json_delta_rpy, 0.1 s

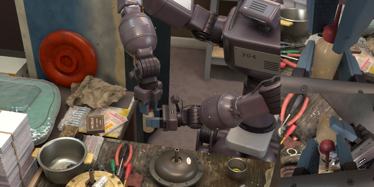R 591 -305 190, -1 0 -100, -95 32 1, 32. L 589 -304 144, 44 -90 -1, -90 -44 0, 41. Camera 1664 220 1072, -73 -38 -56, -45 89 -1

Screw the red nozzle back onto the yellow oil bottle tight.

{"right": {"rotation": {"roll": 0.0, "pitch": 0.0, "yaw": 11.1}}, "left": {"grip": 0.42}}
